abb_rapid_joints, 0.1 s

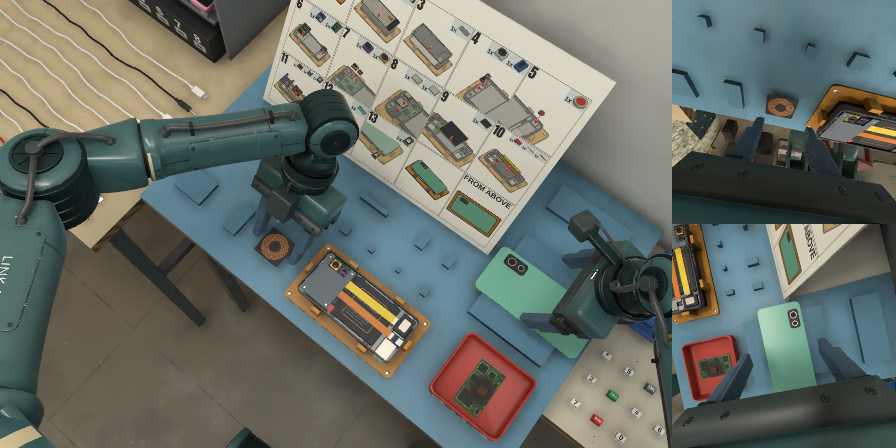R joints 74 17 -75 57 -92 78 -54, 592 -58 75, 1 34 -94, 100 0 1, 90. L joints 72 43 -84 79 96 -106 37, 425 267 50, -50 1 -86, -1 -100 0, 54. Torso joints 377. Base. Camera 260 39 861, 27 21 -94, 63 -78 1
T_ROB_R: MoveAbsJ [74.4,16.6,-75.1,56.7,-92.2,77.8,-53.6], vmax, fine, tool0;
T_ROB_R: g_MoveTo 90.5;
T_ROB_L: MoveAbsJ [72.1,42.8,-84.2,78.8,96.1,-105.9,36.9], vmax, fine, tool0;
T_ROB_L: g_MoveTo 54.3;
Set_torso [376.9];
Set_base [0.0,0.0,0.0];

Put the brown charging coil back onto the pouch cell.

T_ROB_L: MoveAbsJ [71.1,43.4,-84.5,77.8,95.0,-105.1,35.1], vmax, fine, tool0;
Set_base [0.0,-0.1,0.0];
